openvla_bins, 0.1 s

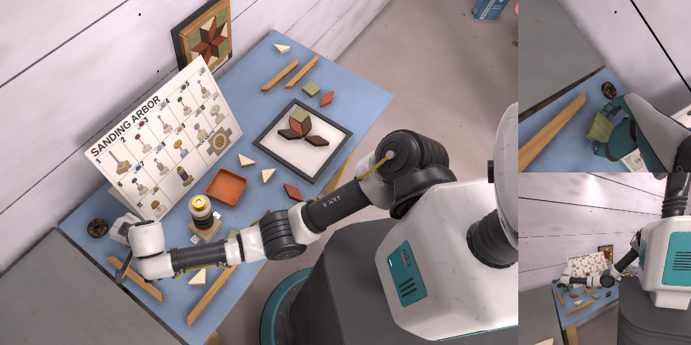R -349 191 1054, 3 37 93, -90 -39 18, 46, tips 15 16 124, 24 77 126, 6 77 125, -10 41 59, -21 40 54. Base. Camera 1051, 3 -48 -88

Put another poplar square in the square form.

128 124 121 128 128 128 84 128 128 128 128 128 128 128 128 128 128 128 128 128 128 128 128 128 128
